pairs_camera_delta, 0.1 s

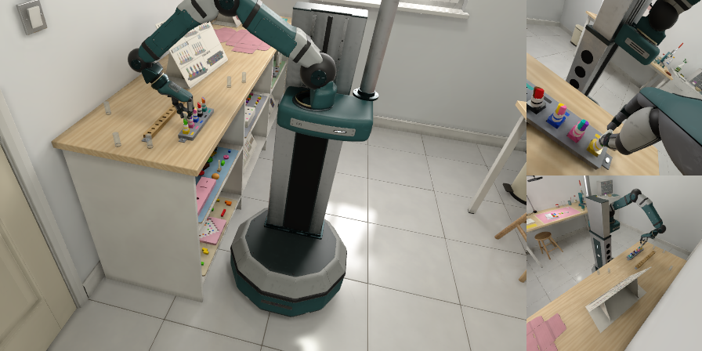R -282 -218 1286, 1 71 71, 97 16 -18, 1, tips 16 35 125, 16 59 126, 6 44 69. Base. Camera 1526, 6 -78 -62

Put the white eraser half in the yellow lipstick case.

position x=-1 y=+2 z=+1 rotation rx=-1.4 ry=-1.9 rz=-0.3 grip=-1 thumb thumb_x=+0 thumb_y=+6 thumb_z=-2 index index_x=+1 index_y=-6 index_z=-2 middle middle_x=+0 middle_y=+0 middle_z=+1 | base forward=+0 left=+0 turn_left=+0.0
